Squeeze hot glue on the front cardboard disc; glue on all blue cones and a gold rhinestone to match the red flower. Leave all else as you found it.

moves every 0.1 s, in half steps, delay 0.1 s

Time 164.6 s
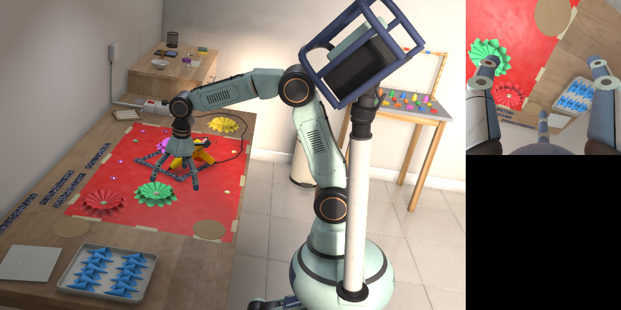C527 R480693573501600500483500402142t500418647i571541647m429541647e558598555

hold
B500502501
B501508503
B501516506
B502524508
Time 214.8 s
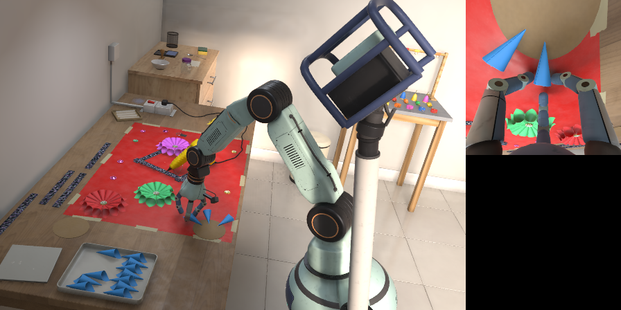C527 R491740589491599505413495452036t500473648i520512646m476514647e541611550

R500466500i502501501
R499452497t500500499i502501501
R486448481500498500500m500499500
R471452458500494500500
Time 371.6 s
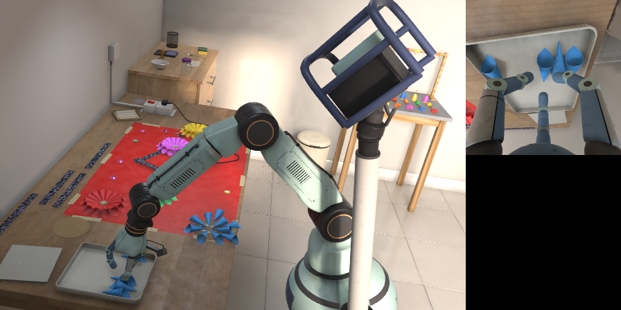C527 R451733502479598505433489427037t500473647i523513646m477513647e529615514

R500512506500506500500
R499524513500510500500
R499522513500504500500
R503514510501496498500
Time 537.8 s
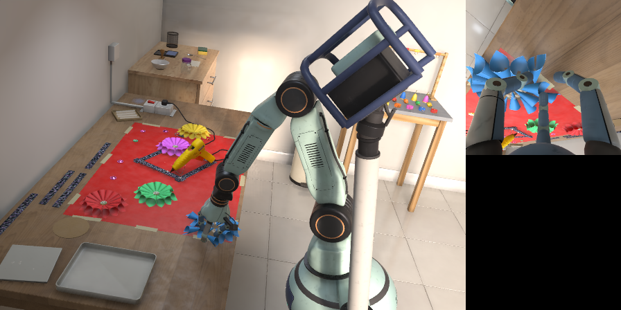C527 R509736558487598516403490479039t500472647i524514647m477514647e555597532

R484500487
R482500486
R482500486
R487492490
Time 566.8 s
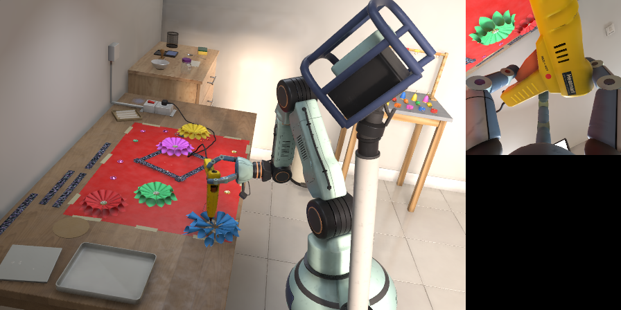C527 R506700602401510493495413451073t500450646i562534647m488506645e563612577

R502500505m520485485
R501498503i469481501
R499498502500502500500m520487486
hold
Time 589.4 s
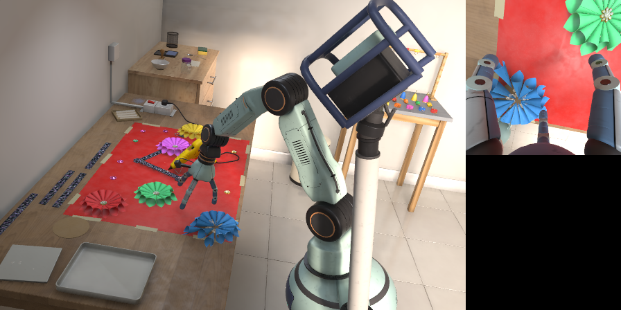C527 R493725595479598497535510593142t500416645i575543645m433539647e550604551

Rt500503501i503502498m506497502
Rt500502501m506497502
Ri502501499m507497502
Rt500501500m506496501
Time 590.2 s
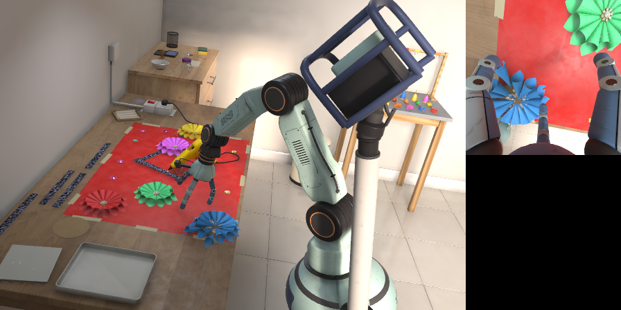C527 R493725595479598497535510593139t500419646i578545643m446531651e550604551

R499498504502498501500m507497501
R500488517509494499500t500503501m507497501
R496478537520490499500t500503501m507496500
R482468572539484505500t500503501m506496500
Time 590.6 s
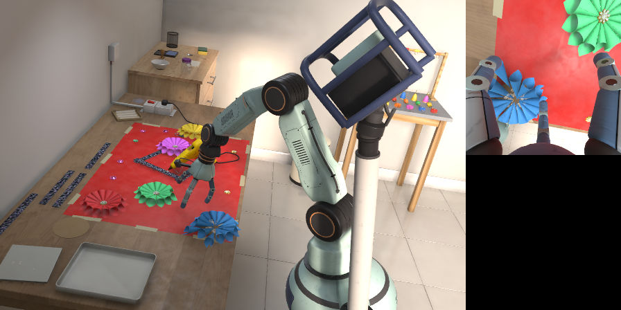C527 R493723598480598501532506594132t500421647i578545643m454527652e551604550

R464460602555480513500m506496500
R446452610558486523500t500502501m506496500
R432452606554494532500m506496500
R432478606552500536500t500502500m506496500
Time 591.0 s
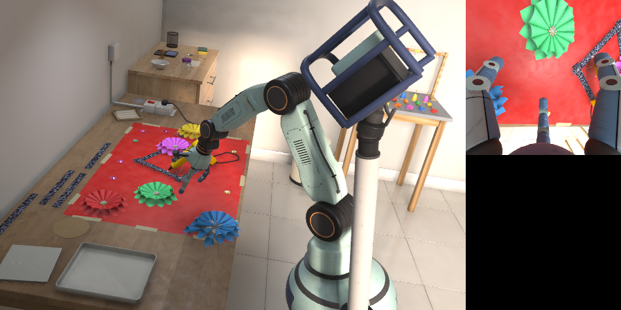C527 R483714620466588534523473593125t500424648i578545643m461522652e550604551

R436506606551502535500t500501500m505497500
R443510594554496528500m504498499
R449500579559484519500t500502500
R457484554566468501500t500502500
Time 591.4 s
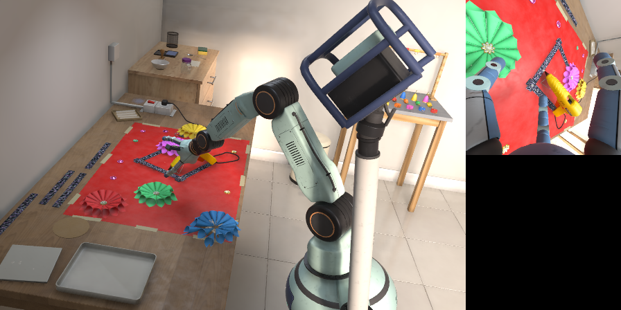C527 R469713643448560562530445578119t500425648i578545643m467519652e542614560

R458478531574456482500m502499499
R459482516577456475500t500502500
R468492511572462475500t500502500m502499499
R506514524552480488500t500503500m502499499
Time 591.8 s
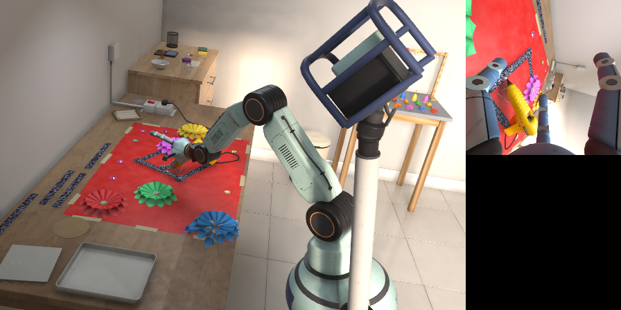C527 R460708649433532567500410543116t500428648i578545643m469518651e537622565

R549536545529498503500t500503500m502499499
R581544560512512509500t500503500m502499499
R601542566501518509500t500503500m502499499
R610540563494520509500t500503500m502499499
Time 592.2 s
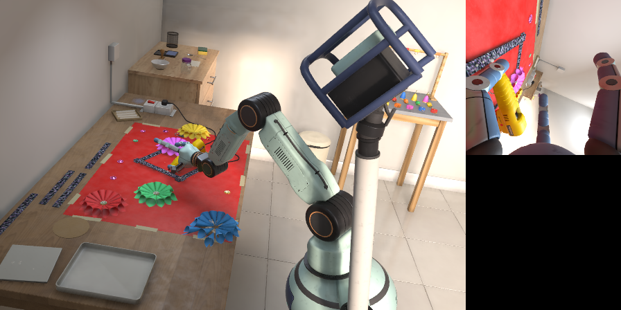C527 R472715660434519573500403525112t500432648i578545643m471517650e538630576

R614538560492522510500t500503500m502499499
R610534554492522510500t500503500m502499499
R606534547493522508500t500503500m502499499
R576524530493516506500t500503500
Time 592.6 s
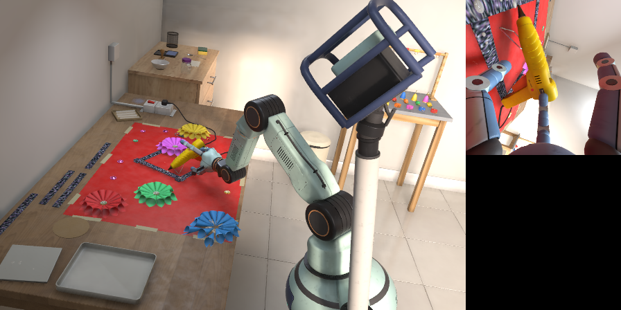C527 R497723673445519581511405529108t500436648i578545643m473516648e544634585

R551516518496510505500m502499499
R523508507t500502500
Rt500502500
R500500500500502500500m501499499
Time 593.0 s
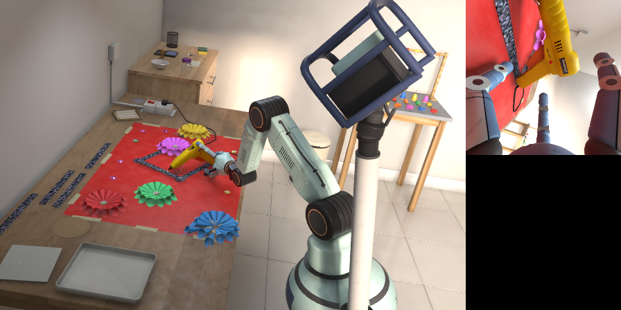C527 R507726676449519584515406531105t500438648i578545643m475515647e546635587

Rt500502499
hold
Rt500502500
R495502507t500503500
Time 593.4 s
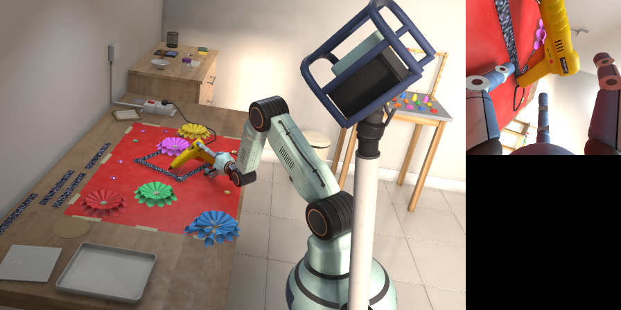C527 R507726676450519584516406530102t500441647i578545643m476514647e546635587

R492502514
R483506528499498502500
R475508542
R471506546500498500500
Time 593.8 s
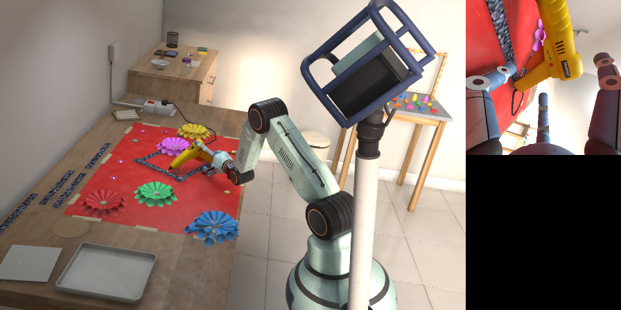C527 R503727682449519584516406531100t500443647i578545643m476514647e546638589

R473504541
R482502529
R491502516
R497498507
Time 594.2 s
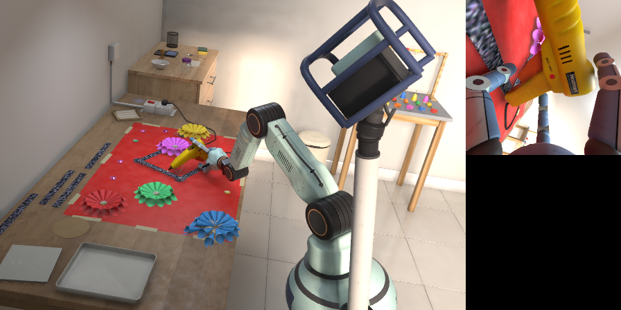C527 R499728689449519584516406531100t500443647i578545643m476514647e545642592

hold
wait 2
Rt500503500i489494504m504498500
hold
Ri490494503m504498500
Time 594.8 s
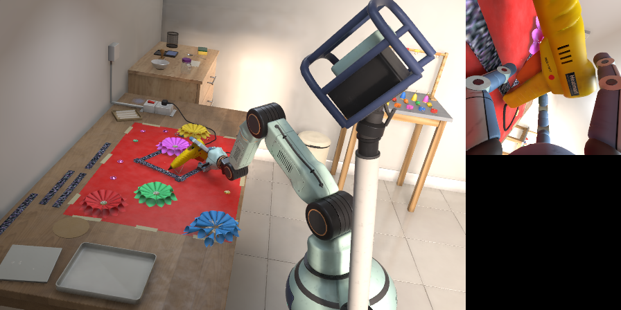C527 R499728689449519584516406531095t500445647i573542645m477513647e546642592

Ri494496501m505498500
Rt500501499i495497500m504498500
Rt500497499i501500500m504497500
Rm502499500
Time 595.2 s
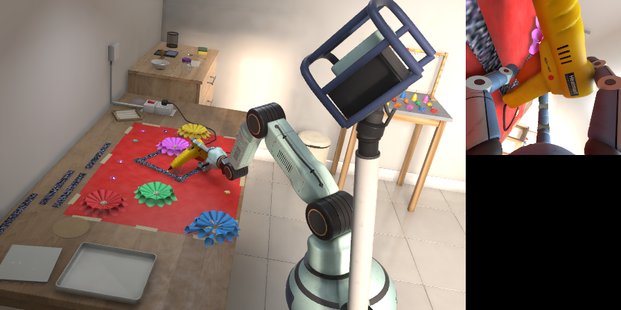C527 R499728689449519584516406531085t500447647i566538646m481511647e546642592

Rt500503500i494497502m504497498
Rt500508500i488493503m508495496
Rt500511500i484491503m511493494
hold
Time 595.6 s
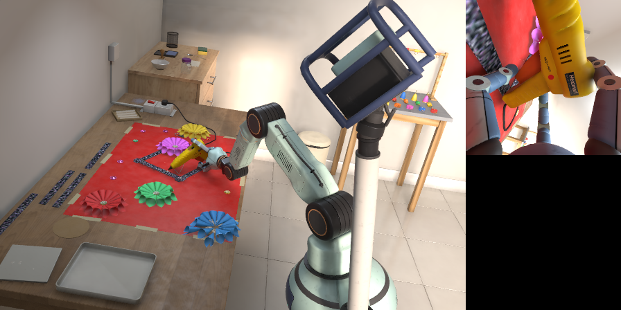C527 R499727689449519584516406531081t500448646i564537647m483510646e546642592

R500502500
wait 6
R499482502
R500456500
R505416493503498499500t500509499i490495502m507494496
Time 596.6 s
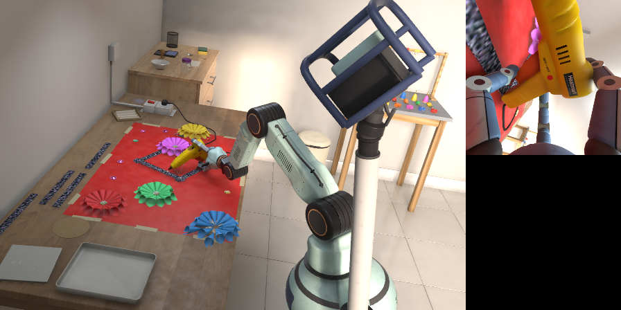C527 R498725689449519584515406531079t500447647i562535647m485510645e546639590

R511388478508492497500
R514378449518476488500
R515396420526462478500
R513422391530452473500i491496502m506494497
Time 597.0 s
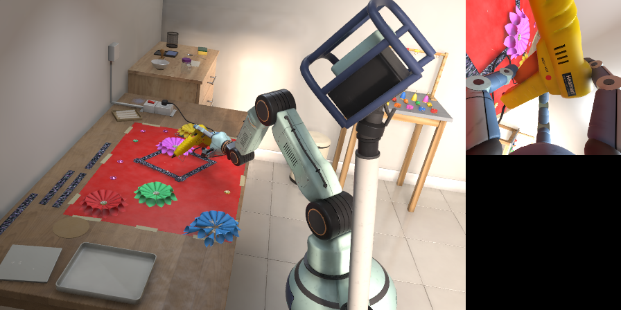C527 R500702681440515579505403523079t500447646i562535647m485509645e554620580

R509450374529446471500
R506470367527444474500
R506484360523444479500m505493497
R509494359521446485500
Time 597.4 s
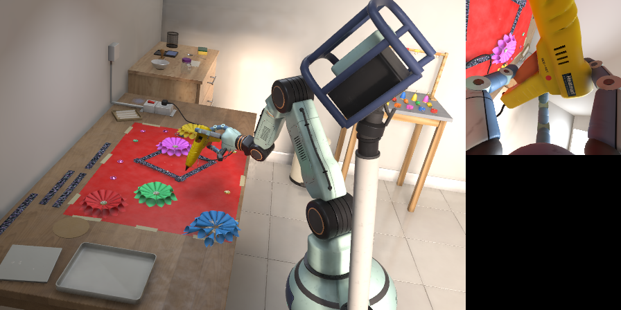C527 R502692653417516554481402499079t500447646i562535647m485509646e562608571

R513498359520446487500
R516498362516448491500
R522496364515448495500
R525494361518448498500i493495502
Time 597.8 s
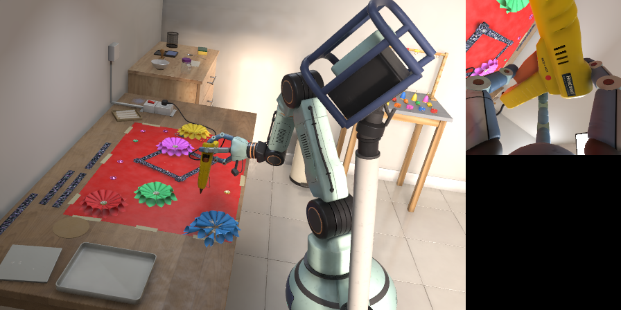C527 R504691622404518522477406477079t500447646i562535647m484509645e566603565

R527494367521450502500
R522508395523458507500
R517526429524470510500
R509540467515484506500t500509500m504493498
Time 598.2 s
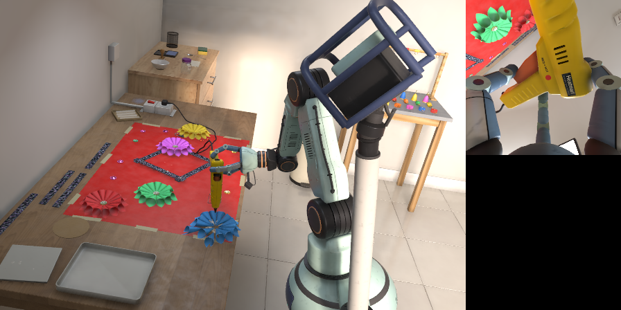C527 R509691596401515494489411456079t500447646i562535647m484508645e567603566

R502544490
R501528498
R500510500
hold
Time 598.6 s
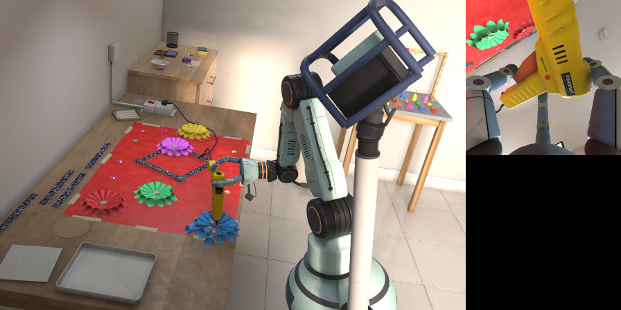C527 R510698594401513490493413451078t500446647i561534648m484508646e565607572

Ri495497501m504494497
hold
hold
hold
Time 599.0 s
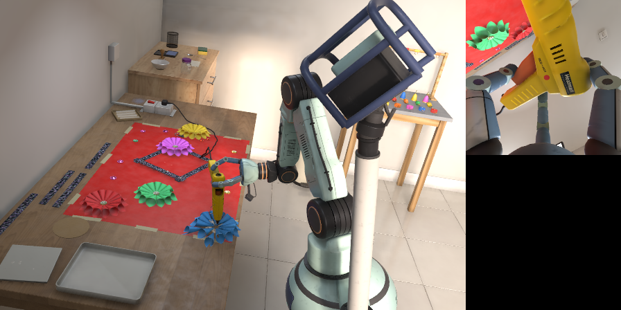C527 R510699594401514490493413451078t500446647i562534648m484508646e565607572

hold
hold
R501504498497498503500
R500508496493498506500
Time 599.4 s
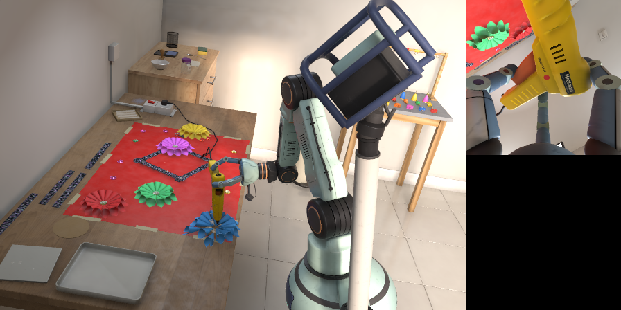C527 R510699593401513490493413452078t500446647i562534648m484508646e565608573

R499510497493498506500
R499508497493498506500
R499504497
hold
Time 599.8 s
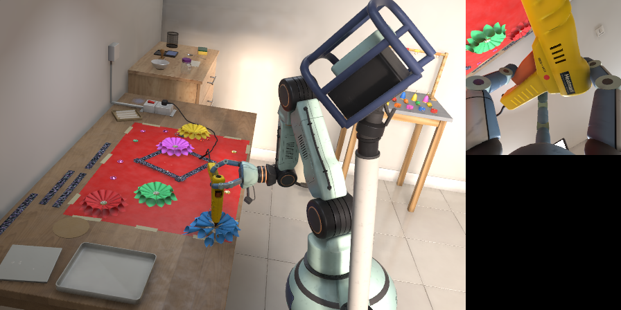C527 R510700593401508488498410456078t500446647i562534648m484508646e564612577

hold
Ri496498501m504495498
Rt499514499i492495502m507493496
R501500503t500524497i477487502m517487489
R502500505t500532494i465480500m525482481
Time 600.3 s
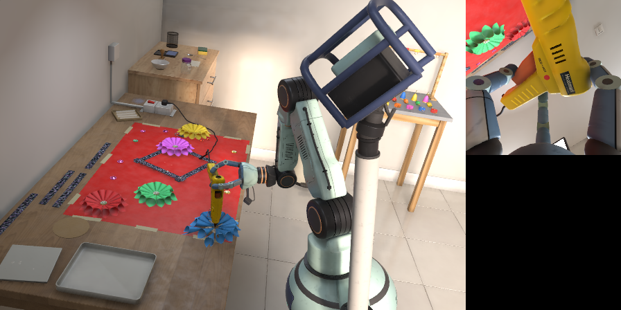C527 R510701593401508488498410456075t500448647i561533648m486507645e564612577

R501500507t500530493i465480499
R501500507t500530491i464479495m523485484
Rt500529492m518488488
Ri468480495
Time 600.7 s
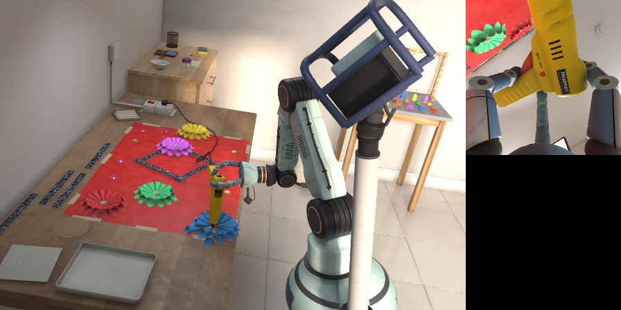C527 R510701594401508488498410456061t500454646i554530648m491502643e564612577

Ri470480496m519488487
hold
hold
Ri471479497
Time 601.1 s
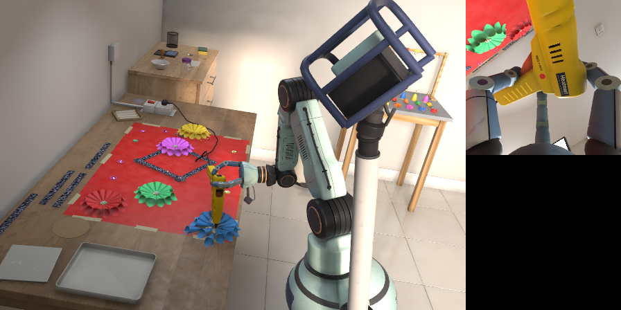C527 R510701594401508488498410456061t500454646i553530647m491502643e564612577

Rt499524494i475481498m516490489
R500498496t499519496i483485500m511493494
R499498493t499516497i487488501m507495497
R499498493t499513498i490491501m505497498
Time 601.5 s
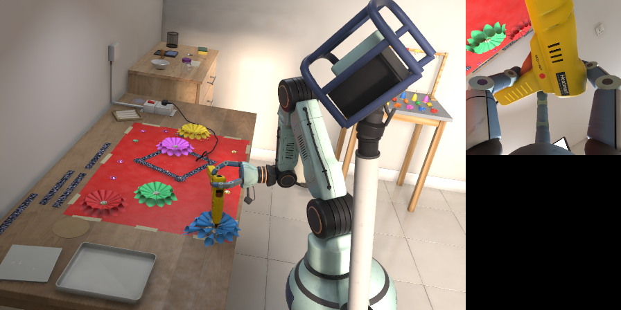C527 R510701593401508488498410456063t500454646i556530647m492503644e564612577

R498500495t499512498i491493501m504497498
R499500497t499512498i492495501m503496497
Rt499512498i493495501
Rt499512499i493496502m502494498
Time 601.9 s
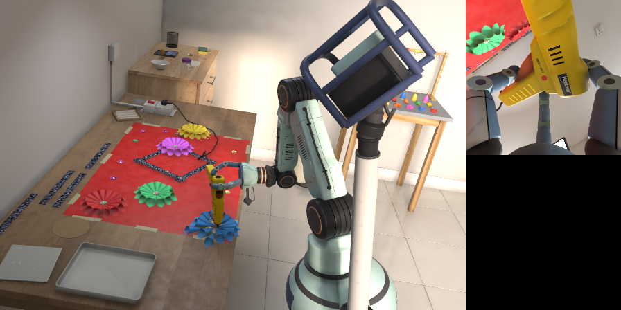C527 R510701593401508488498410456069t500450646i559531647m492507645e564612577

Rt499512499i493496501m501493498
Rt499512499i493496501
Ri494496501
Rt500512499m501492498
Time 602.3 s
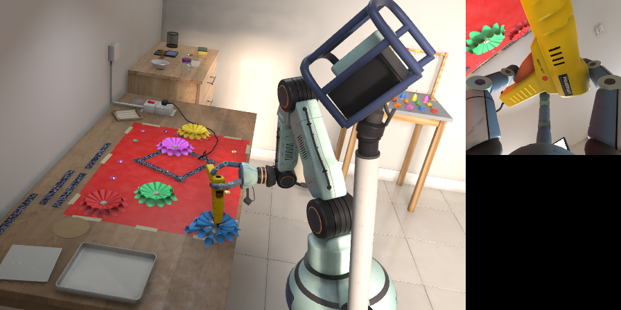C527 R510701593401508488498410456071t500449647i559532647m491508645e564612577

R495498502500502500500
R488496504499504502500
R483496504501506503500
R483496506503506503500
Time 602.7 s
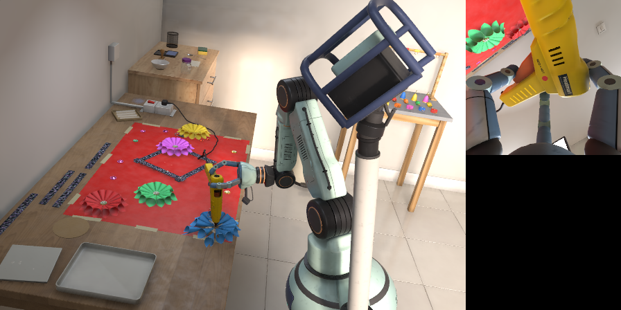C527 R507700593401507491498410455071t500448647i559532647m491508645e562612576

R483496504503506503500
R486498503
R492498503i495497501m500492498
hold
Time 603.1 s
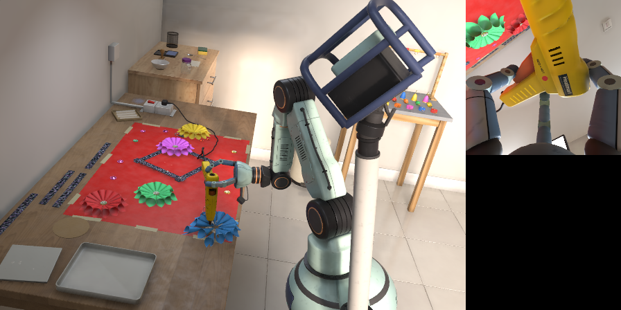C527 R504700594400506494498411454071t500448647i560532647m491508645e561612575

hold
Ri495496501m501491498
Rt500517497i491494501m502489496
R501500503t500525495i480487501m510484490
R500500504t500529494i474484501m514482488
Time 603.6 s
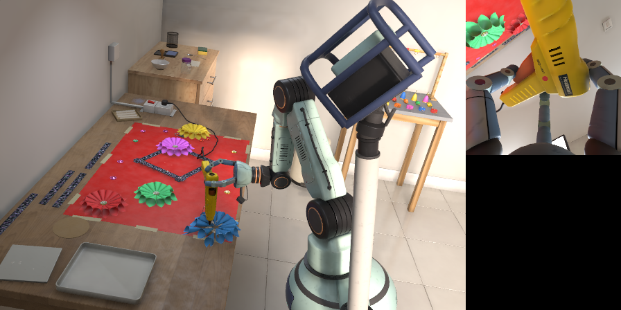C527 R504700595400506494498411454070t500449646i559532647m491507645e561612576

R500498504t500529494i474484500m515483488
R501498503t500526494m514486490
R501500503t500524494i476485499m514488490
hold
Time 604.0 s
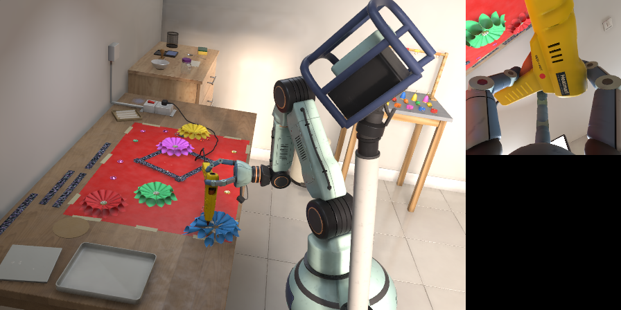C527 R505700595400506494498411454062t500454646i555530647m492502644e561612576

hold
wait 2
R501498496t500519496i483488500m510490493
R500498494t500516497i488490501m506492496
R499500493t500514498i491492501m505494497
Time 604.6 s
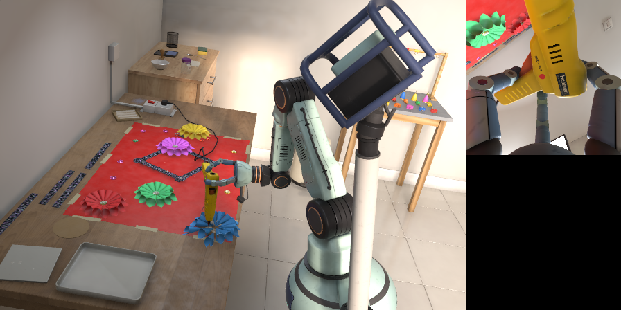C527 R505700595400506494498411454062t500454646i555530647m491502644e561612576

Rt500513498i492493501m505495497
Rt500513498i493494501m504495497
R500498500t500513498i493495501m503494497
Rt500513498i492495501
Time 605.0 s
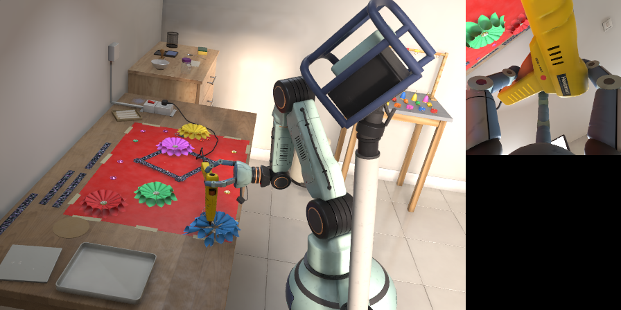C527 R504700595400506494498411454068t500451646i558531647m492506645e561612575

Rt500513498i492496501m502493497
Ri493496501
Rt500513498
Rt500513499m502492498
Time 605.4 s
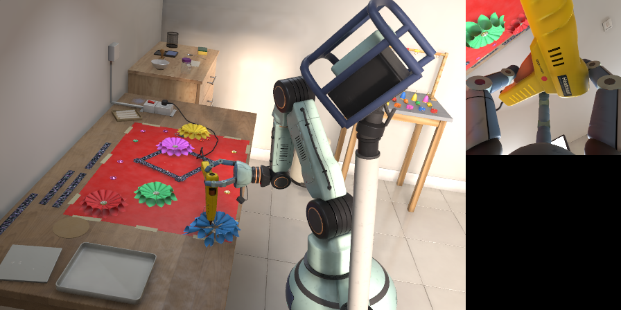C527 R504700595400506494498411454070t500449646i558532647m491507645e561612575

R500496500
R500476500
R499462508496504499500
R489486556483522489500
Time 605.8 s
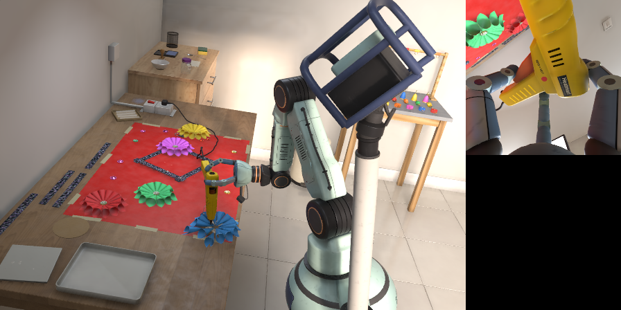C527 R504696595400506494498411455070t500448646i558532647m491507646e562609572

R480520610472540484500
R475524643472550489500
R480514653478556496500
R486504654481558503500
